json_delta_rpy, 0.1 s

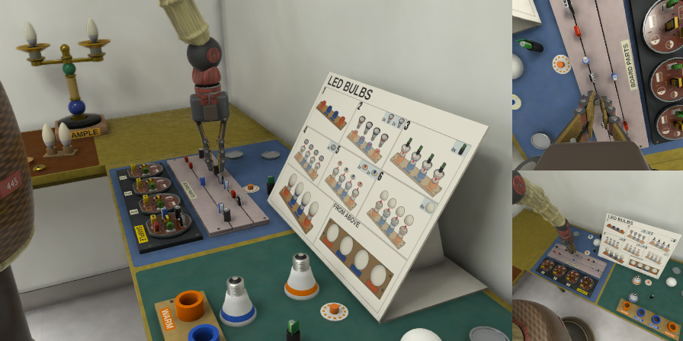R 474 424 830, 0 0 -100, -97 -25 0, 13. Base. Camera 735 -705 1286, -13 91 -39, 99 11 -6

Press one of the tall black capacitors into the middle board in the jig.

{"arm": {"position": {"x": -4.9, "y": -1.7, "z": 4.7}, "grip": 0.00}}
